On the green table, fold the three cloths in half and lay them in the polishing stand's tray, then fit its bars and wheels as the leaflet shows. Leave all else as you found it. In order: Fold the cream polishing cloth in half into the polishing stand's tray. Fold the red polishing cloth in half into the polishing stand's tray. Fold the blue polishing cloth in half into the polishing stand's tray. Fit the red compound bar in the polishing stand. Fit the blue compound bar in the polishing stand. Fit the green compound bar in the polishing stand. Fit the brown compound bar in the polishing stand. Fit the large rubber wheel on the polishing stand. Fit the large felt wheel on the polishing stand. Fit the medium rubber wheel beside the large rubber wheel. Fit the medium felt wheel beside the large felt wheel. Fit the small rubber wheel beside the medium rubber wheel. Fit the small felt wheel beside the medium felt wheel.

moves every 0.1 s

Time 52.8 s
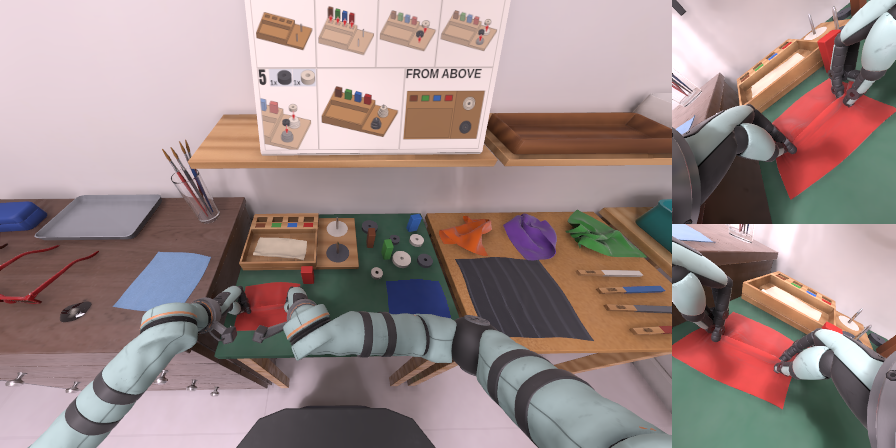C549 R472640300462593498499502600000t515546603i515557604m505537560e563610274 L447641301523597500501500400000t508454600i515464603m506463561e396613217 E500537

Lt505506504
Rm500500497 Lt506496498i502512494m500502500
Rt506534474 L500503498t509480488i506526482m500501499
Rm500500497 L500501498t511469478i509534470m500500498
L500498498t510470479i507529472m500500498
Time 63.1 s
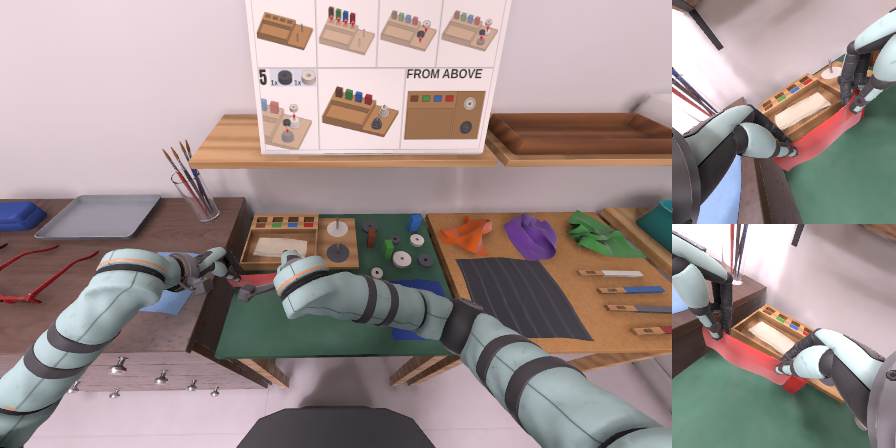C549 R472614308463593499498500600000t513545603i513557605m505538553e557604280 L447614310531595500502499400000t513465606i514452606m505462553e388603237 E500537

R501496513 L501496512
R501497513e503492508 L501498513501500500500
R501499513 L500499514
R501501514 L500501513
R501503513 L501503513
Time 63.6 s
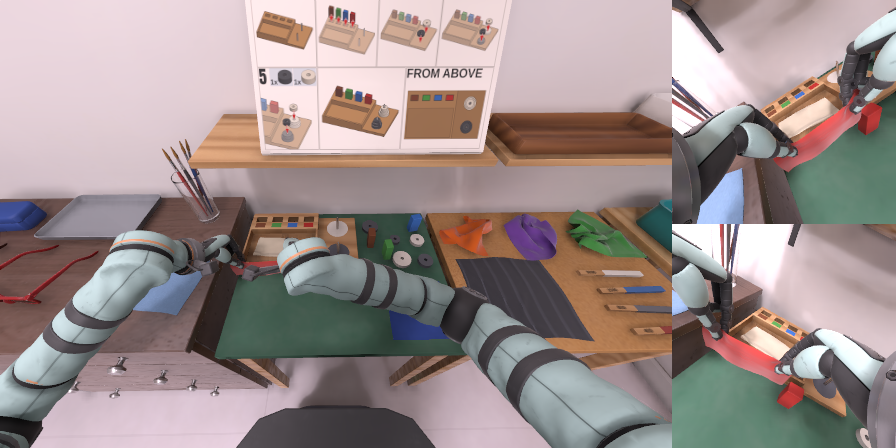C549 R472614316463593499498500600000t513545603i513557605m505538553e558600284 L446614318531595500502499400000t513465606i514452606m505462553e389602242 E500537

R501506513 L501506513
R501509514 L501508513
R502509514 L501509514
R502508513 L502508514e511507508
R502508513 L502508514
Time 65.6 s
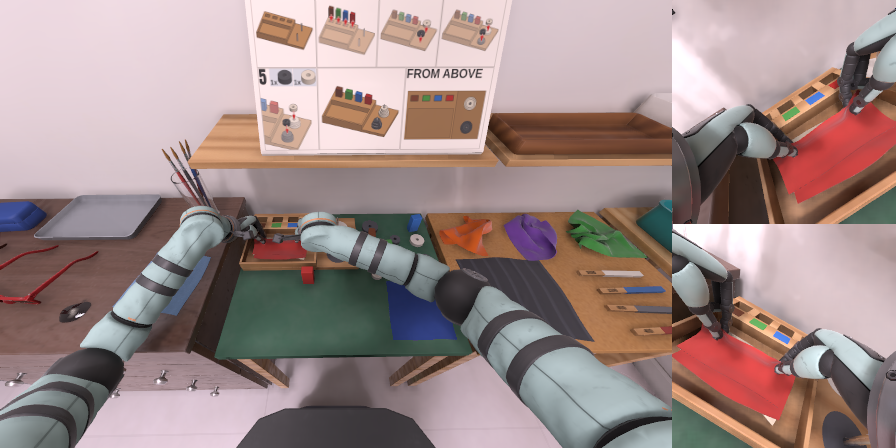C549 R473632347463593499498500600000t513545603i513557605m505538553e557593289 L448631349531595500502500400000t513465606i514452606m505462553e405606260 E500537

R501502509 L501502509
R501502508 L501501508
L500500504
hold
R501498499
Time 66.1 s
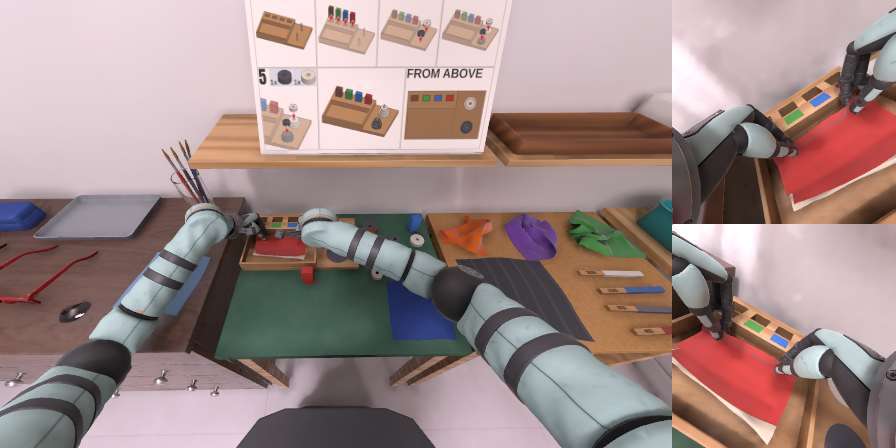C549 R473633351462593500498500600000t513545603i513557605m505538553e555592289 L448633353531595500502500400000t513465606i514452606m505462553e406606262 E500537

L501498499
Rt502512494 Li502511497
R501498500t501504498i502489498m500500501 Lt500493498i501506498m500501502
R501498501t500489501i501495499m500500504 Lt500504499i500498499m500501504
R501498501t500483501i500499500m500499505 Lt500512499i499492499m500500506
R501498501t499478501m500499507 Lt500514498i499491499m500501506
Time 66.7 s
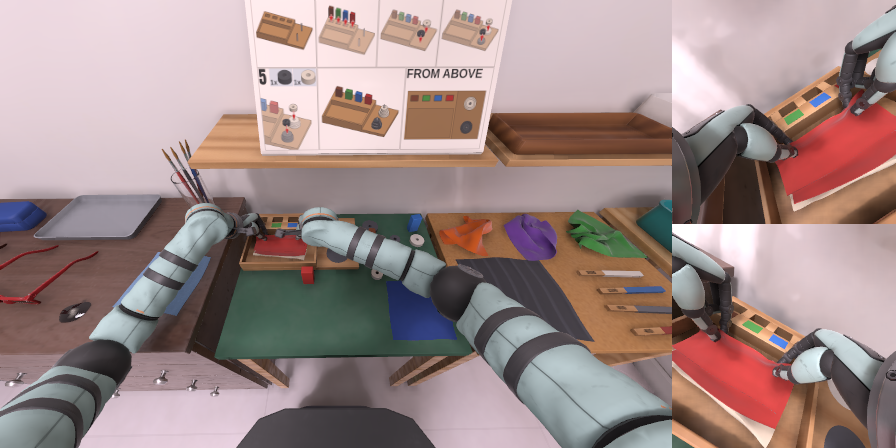C549 R473633352462593500499500600000t514541604i514554605m505538555e555591289 L448633353531595500502500400000t513466605i514452606m505463556e406606262 E500537

R501498502 L501498500
R500499502t499491500m500500504 Lt499506500m500501503
R501499501t500497500 Lt500502500i500499500m500500502
R501498501
R501498500m500500501 Lt500499500
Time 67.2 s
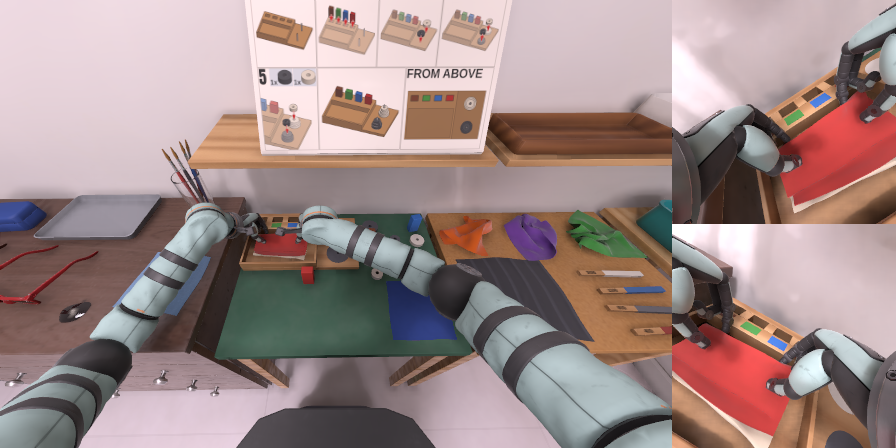C549 R473633353462593500498500600011t513522604i513556605m505537562e554591290 L448633353531595500502500400012t513478604i513443605m505464562e406606262 E500537

hold
hold
R501495501 L501495501
R501491502 L501491502
R501489502 L500489502
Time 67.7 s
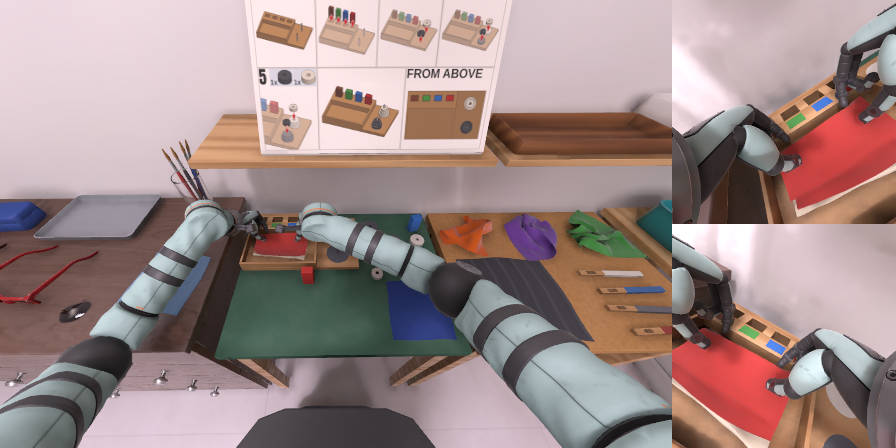C549 R473631354462593500499500600012t513522604i513556605m505537562e554590290 L448631354531595500502500400011t513477604i513443605m505464562e406605263 E500537

R501488502 L500488501
R501486500501500500500 L501487499501500500500
R501485497503500500500 L502486497503500500500
R501486495503500500500 L501485495503500501500
R501486494503500500500e505497502 L501485494503500501500
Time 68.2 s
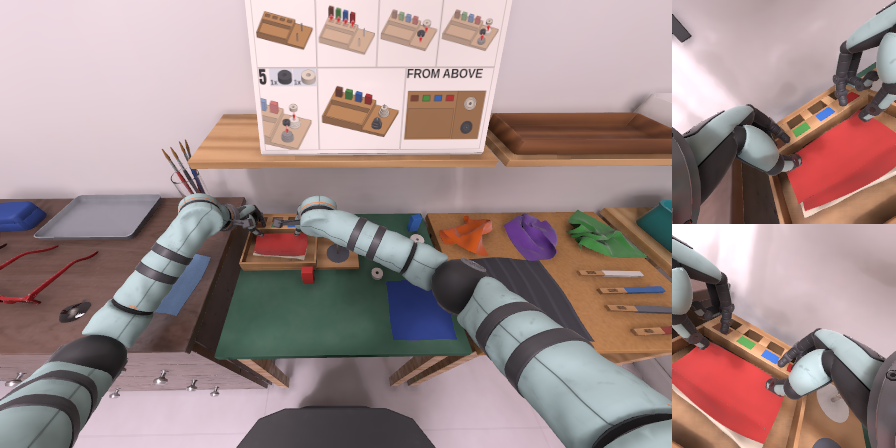C549 R473625354463593502499497600012t513522604i513556605m505537562e555589291 L448625353530595503502503400011t513477604i513443605m505464562e405604263 E500537

R501487493 L501487493502500500500
R501489492501500500500 L501490492
R501491491 L501491491
R501492490 L501491490
R501493490 L501492490
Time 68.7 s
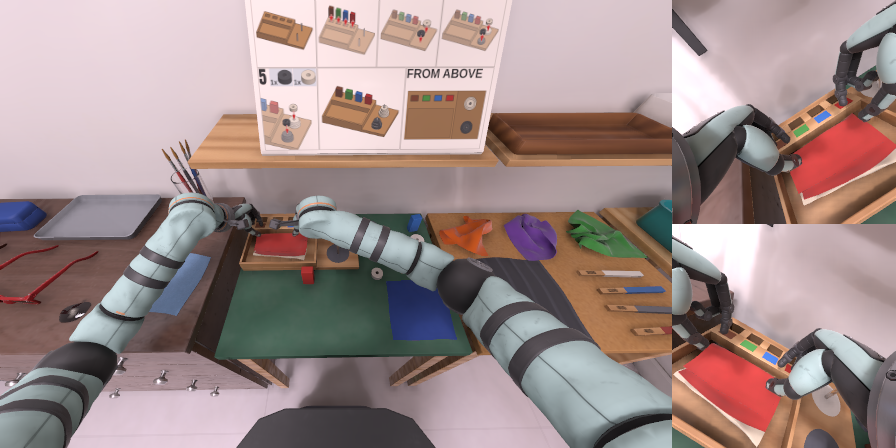C549 R473620350462593504499495600012t513522604i513556605m505537562e557589291 L448620349530595505502505400011t513477604i513443605m505464562e402603261 E500537

R501494491 L501494491
R501496494
L500498498
hold
L501498499
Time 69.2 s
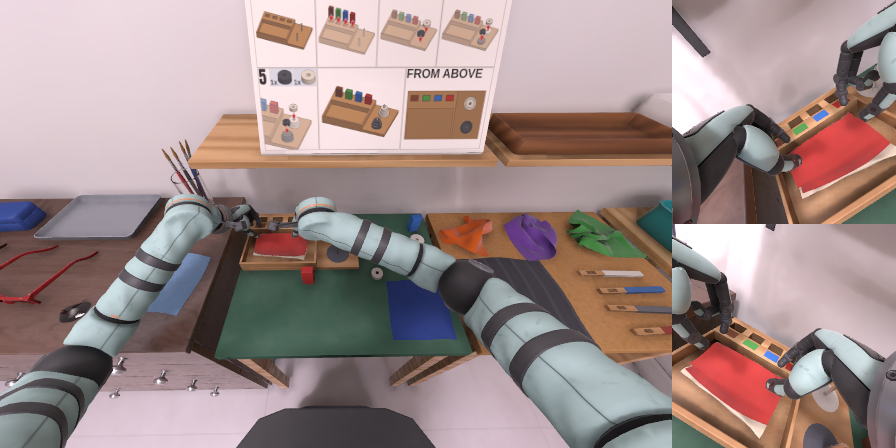C549 R473619348463593504499495600012t513522604i513556605m505537562e558589291 L448619347530595505502505400011t513477604i513443605m505464562e401603260 E500537

R501498497t500497500i500504500 L502498497t500504500i500497500
R503497488t500493500i500508500 L503497489t500507500i500493500
R506497479499500500500 L505497480500500499500t500507500
R508497475 L507497474499500499500e497507487
R508497473499500500500e512508495 L509497472e498507487
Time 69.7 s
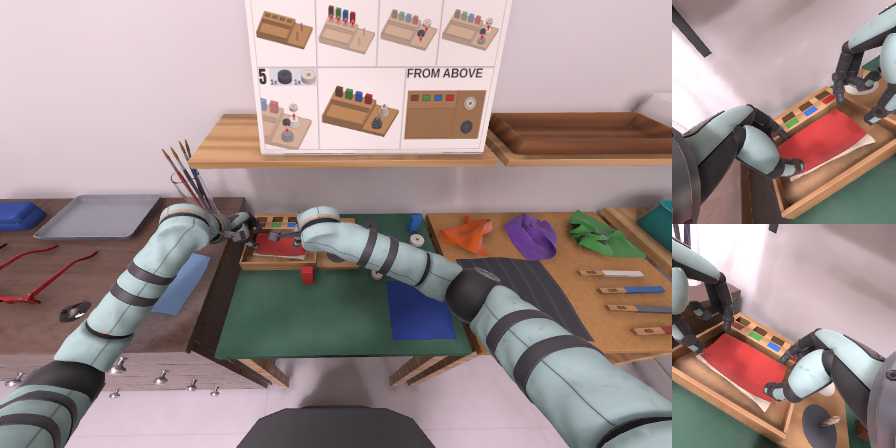C549 R476618339462593504499496600022t513516604i513564605m505537562e562593289 L450618338531595505502504400022t512484604i513437605m505463562e400605256 E500537

R510497472498500500500e513507495 L510498472498500499500e497505487
R511498472 L511498472e497504488
R511499471498500500500 L511498471498501499500e498505488
R512499470 L512498471
R513499470498499500500 L513498471498500499500
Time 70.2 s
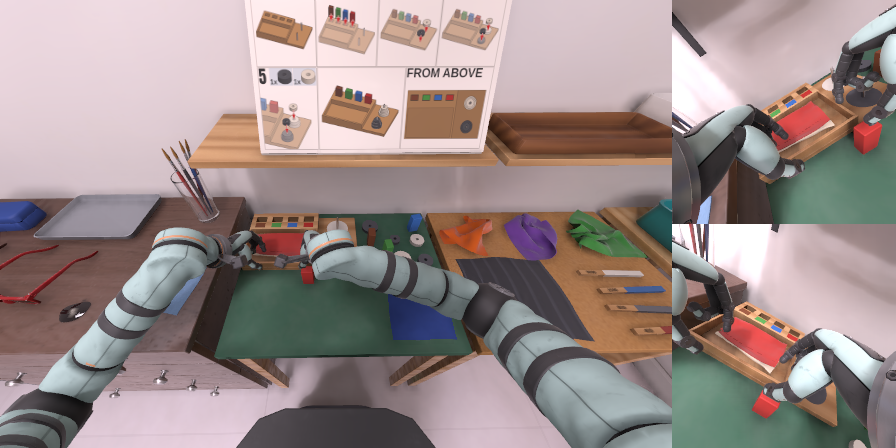C549 R482618323462593501499498600022t513515604i513564605m505537562e569598285 L456618323533594502502502400022t512485604i513437605m505463562e398608248 E500537

R515499471 L515499471498500499500
R517500472499500499500 L517500473
R520502474 L520502474499500499500
R526505477499500499500e525506488 L527505477499500498500
R533508480499500498500e532503486 L533507480
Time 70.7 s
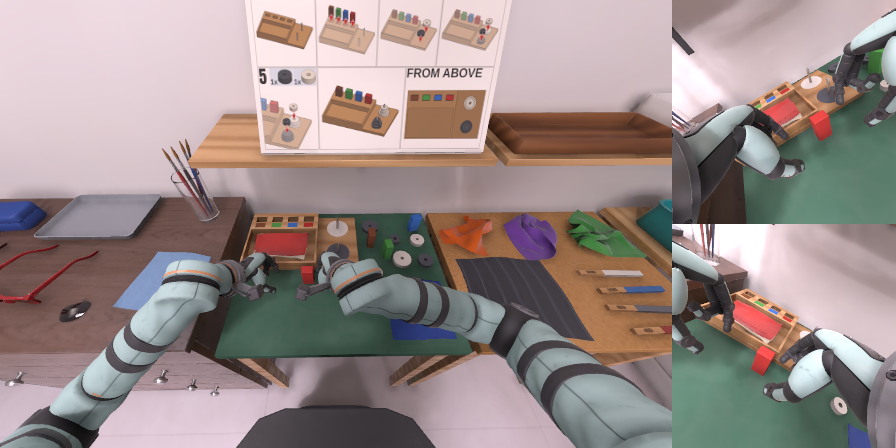C549 R494620310463593500499499600022t513515604i513564605m505537562e579604278 L468620309535594500502500400022t512485604i513437605m505463562e402613243 E500537

R537510484e536501483 L538509484500501499500
R539510486500500498500 L539510486500500499500
R539509488 L539509488500500499500
R538508490 L538507490500500499500
R537506491 L537505491
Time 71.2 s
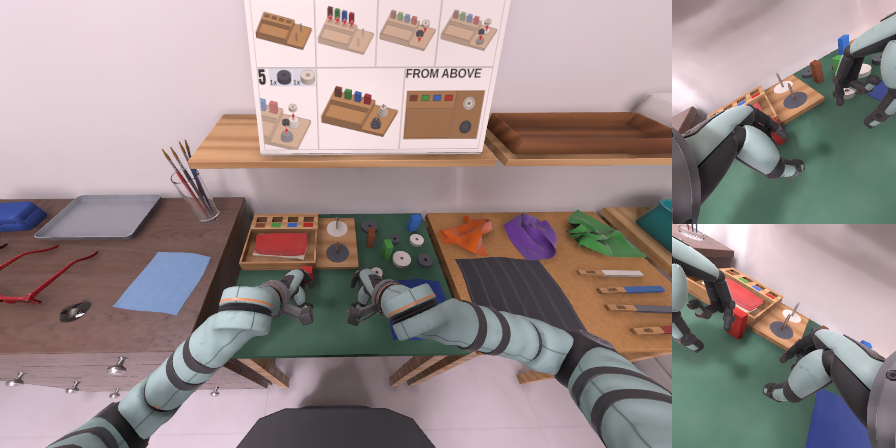C549 R515626303465594500499499600022t513515604i513564605m505537562e599603267 L489626303537593501502500400022t512485604i513437605m505463562e417621243 E500537

R537504493499500499500 L537504493
R538503496e538478481 L538503495
R538503497e537474480 L537502497
R537503498 L537502498e526499514
R536502499 L537502498e519494522
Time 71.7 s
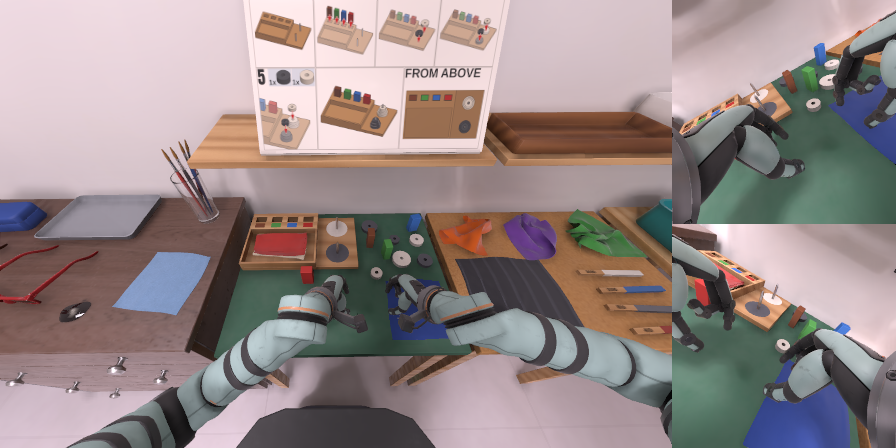C549 R533628302465594499499500600022t513515604i513564605m505537562e619591255 L508628302537593500502500400022t512485604i513437605m505463562e434624248 E500537

R536503499 L536502499500501499500e515490528
R535503500 L534503500e517490524
R533504500 L532503500e522493515
R532504499 L531504499e524495509
R532504499 L531505499e525495507
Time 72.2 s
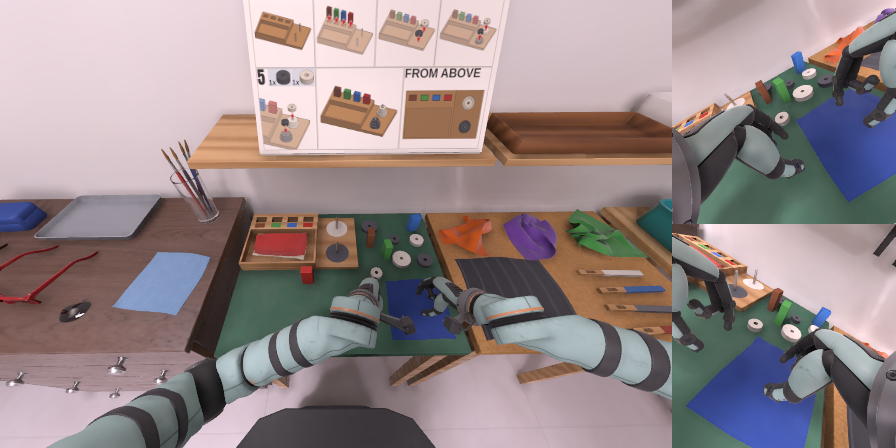C549 R553630302465594499499500600022t513515604i513564605m505537562e632575243 L527631302537593500502499400022t512485604i513437605m505463562e445620258 E500537

R531506499 L530505500e524494507
R526507500 L526506500
R520509500 L520508500
R513513500 L513512500
R507515499 L507515499
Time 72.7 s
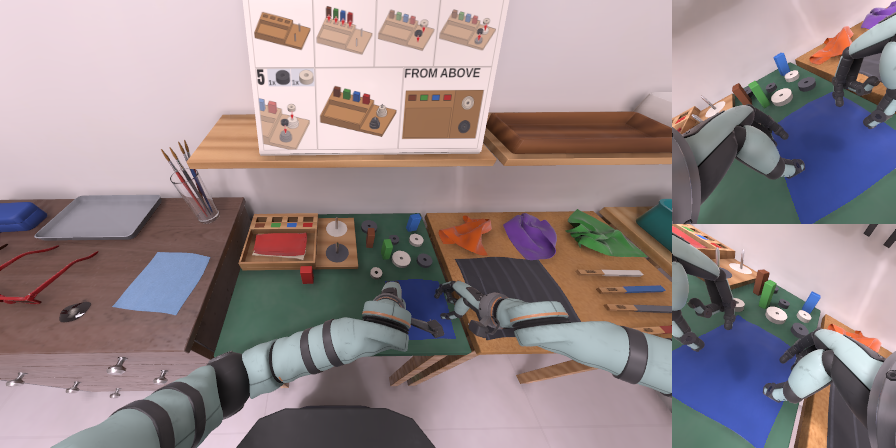C549 R566636303465594499499500600022t513515604i513564605m505537562e635567237 L540636302537593500502499400022t512485604i513437605m505463562e455617260 E500537

R503509499 L502510500
L500502499500501500500
hold
hold
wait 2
R498499499 L498499500
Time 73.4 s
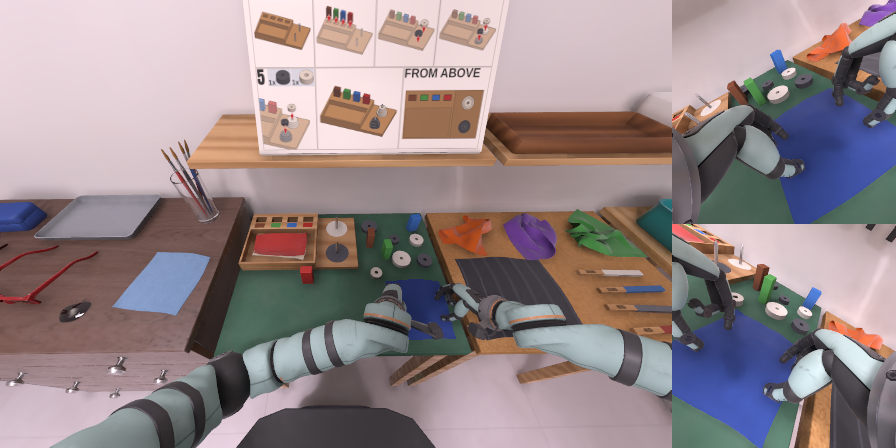C549 R567639303465594499499500600022t513515604i513564605m505537562e635569236 L541639302537593500501499400022t512485604i513437605m505463562e455617260 E500537

hold
R498498500 L498498499
hold
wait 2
R499499500 L499499500
R499500501 L499500502
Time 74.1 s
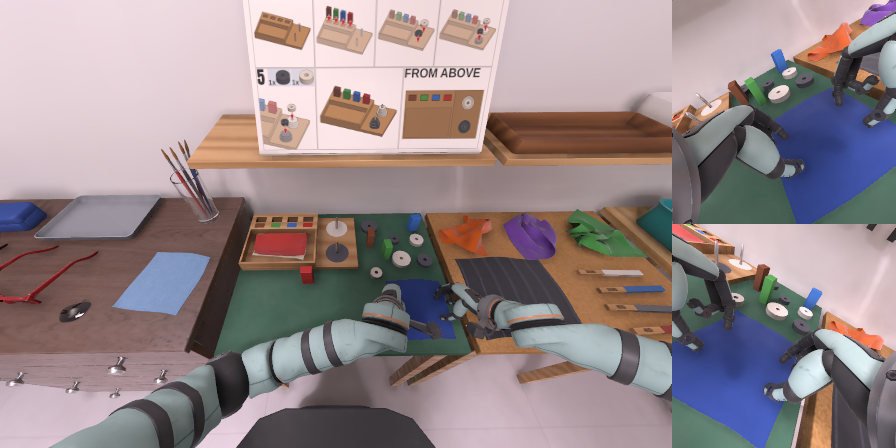C549 R566639303466594499499500600022t513515604i513564605m505537562e635569236 L541639302537593500501499400022t512485604i513437605m505463562e454617260 E500537

R499502502 L499501503
R499503502 L499502501
R500503500500501500500 L500502500
R500502499 L500501499
R499501500
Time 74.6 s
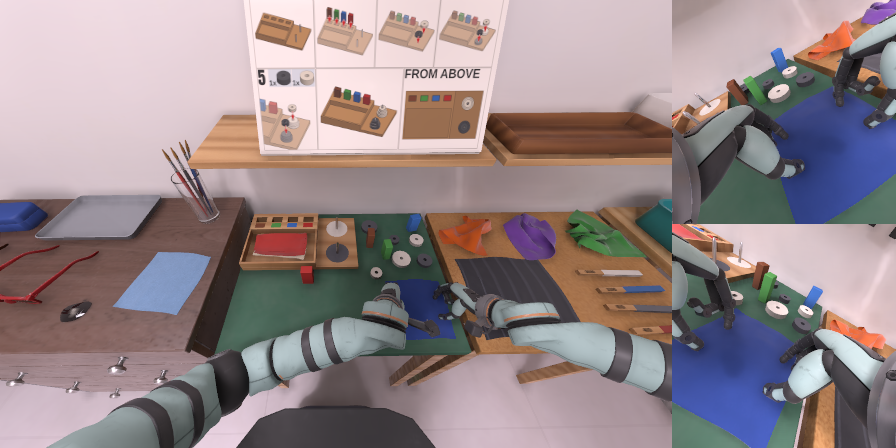C549 R567640304465594499499501600022t513515604i513564605m505537562e635571237 L541640304537593500501499400022t513484604i513436605m505463562e454617261 E500537

R499500500t500502500
Rt500508499i500493499m500500499 Li499501500
Rt501514498i501487498m500500497 L499500499
Rt501517496i501485497
Rt501513498i501491499m500500497
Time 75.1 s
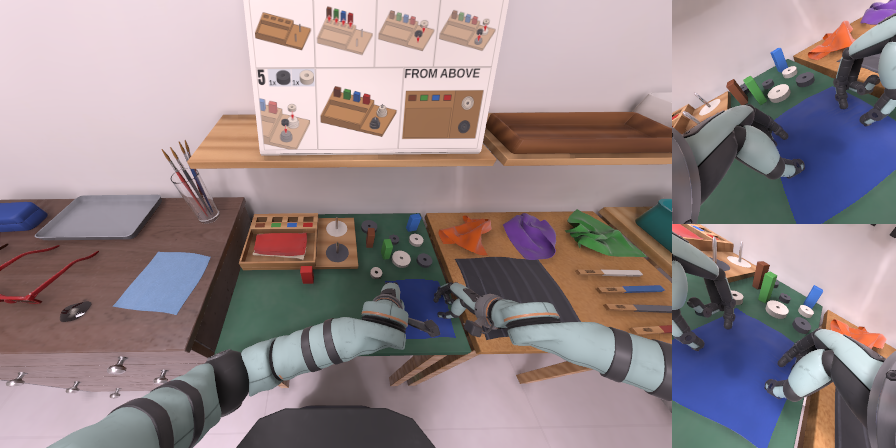C549 R566640304465594499499501600014t514520604i514556604m505537561e634571237 L541640304537593500501499400022t513484604i513436605m505463562e454617261 E500537

Rt499491501i499510502m500500502
Rt499485503m500500502
Rt498483502i498514502 L499500499
R500499499t498487501i498510501m500500502
Rt498489501i499508501
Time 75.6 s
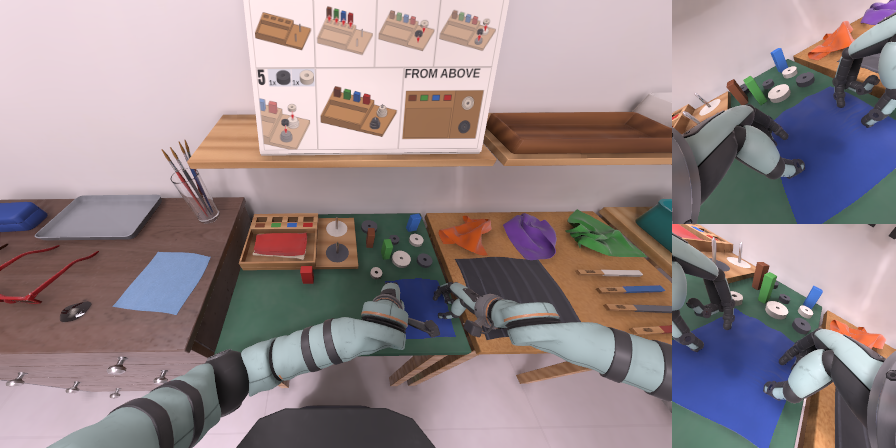C549 R566640304465594499500501600021t513515604i513561605m505537561e634571237 L541640304537593500501499400022t513485604i513437605m505463562e454617261 E500537

Ri499507500m500500501
Ri499506500
Rt500506500i500496500 Lt500496500i500505500
Ri501495500
L500499499t500495500
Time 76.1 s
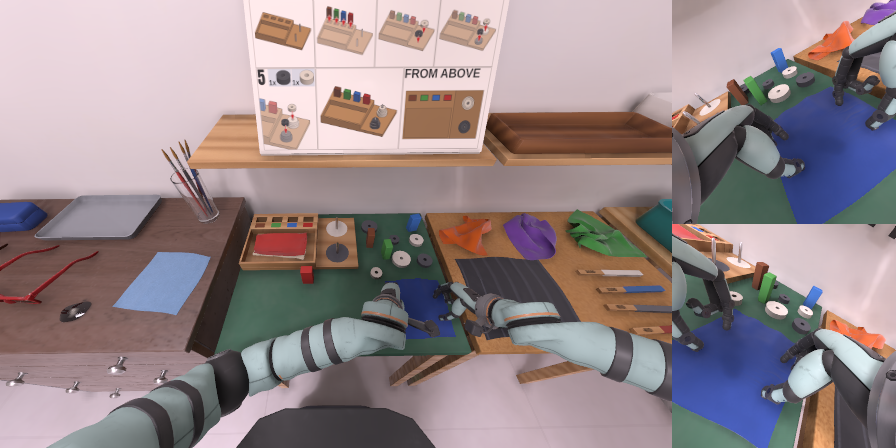C549 R566640304465594499500501600026t513512605i512565606m505537562e634571237 L541640304537593500501500400020t513483604i513437605m505463562e454617261 E500537

Rt499507500i500494500 Lt500496500i500506500
Rt500506499i500495500 L499500499t500496500i500506500
Ri500495500 Lt500496500i500506500
Rt500507499i500494500 Lt500496500i500507499
Ri500494500 Lt500496500i500508499
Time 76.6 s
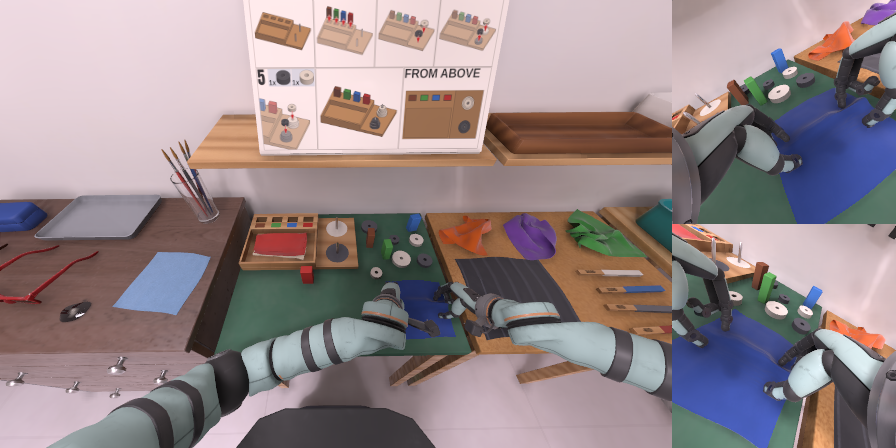C549 R566640304465594499500500600017t513518604i513559606m505537562e634571237 L541640304537593500501500400013t513477604i513441606m505463562e454617261 E500537

Rt500504500i500494500 Lt500496500i500508499
Rt499503500i500492499
Rt499504500i500491499 L500499498t500496500i501507499
Rt500504500i501490499 Lt500496500i501507499
Rt500504500 L500500499t500496500i501506500
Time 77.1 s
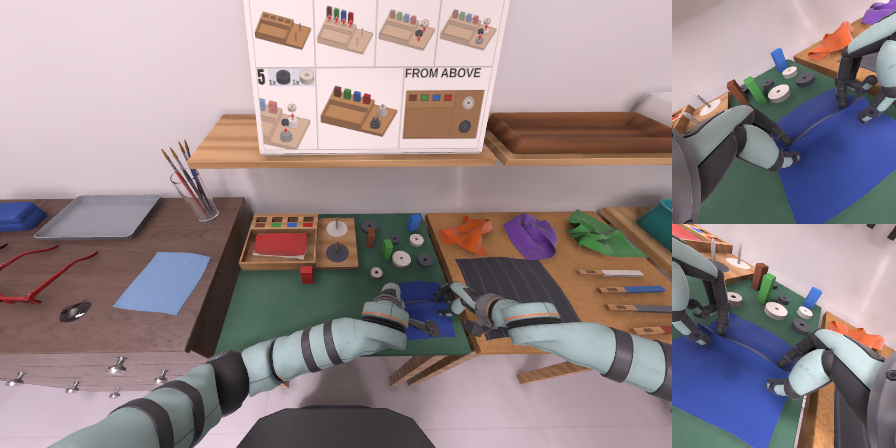C549 R566640304465594500500500600010t513523604i512555606m505537562e634571236 L541640303537593500501500400004t513473605i513448605m505463562e454617261 E500537

Rt500504500i500496499 Lt500496500i500504500
Rt500504500i500499499 Lt500495500i500504500
Rt500504500 L499500500t499494500i500505500
Rt500504500 Lt500493499i501505500
Rt500505500 Lt500492499i501505499
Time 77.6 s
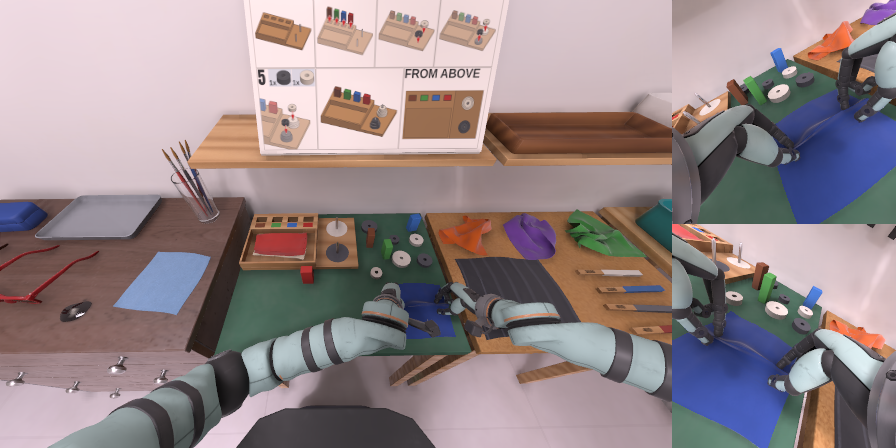C549 R566640304465594500500500600005t513527605i513552605m505537563e634571237 L541640304537593500501499400000t513471606i514454606m505463562e454617261 E500537

Rt500505500 Lt500491499i501506499
R499501500t500506500
Rt500507499 Lt499491499
Rt500508499 Lt499493499i500505499
R499500501t500509499 Lt500490497i501506498
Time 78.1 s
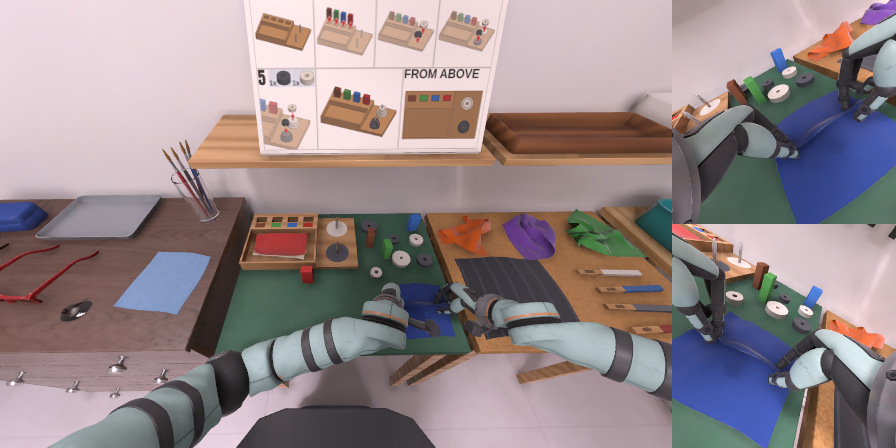C549 R566640304465594499500501600002t513530606i513552605m505537563e634571237 L541640304537593500501499400000t513467606i514457606m505463562e454617262 E500537

Lt501484495i502512496m500500498
Rt499508499 Lt501477492i503517493m500500497
Rt500507498i501496499 Li503517492
Rt500512495i501491497m500500498 L499500500t501476492m500500497
R500500500t501518493i502485495m500500497 Lm500500497
